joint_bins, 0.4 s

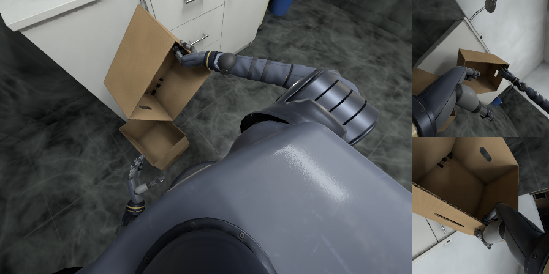R joints 5 62 -22 110 41 1 -104, 590 -312 704, 97 -6 25, 18 87 -46, 0, tips 15 36 124, 21 46 124, 5 49 123, -12 51 123, -27 51 109. L joints -32 26 -19 103 -22 44 112, 291 75 551, 9 -99 7, -96 -11 -24, 96, tips 15 12 123, 21 -106 124, 4 -106 125, -13 -107 122, -28 -104 102. Torso joints 411. Camera 94 -36 1096, 28 -23 -93, -64 -77 0

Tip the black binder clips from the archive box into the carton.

136 95 111 131 96 146 107 0 128 128 128 128 129 128 128 128 128 128 128 128 127 129 128 128 128 128 128 128 128 128 255 128 128 128 128 128 128 128 128 128 128 128 128 128 128 128 128
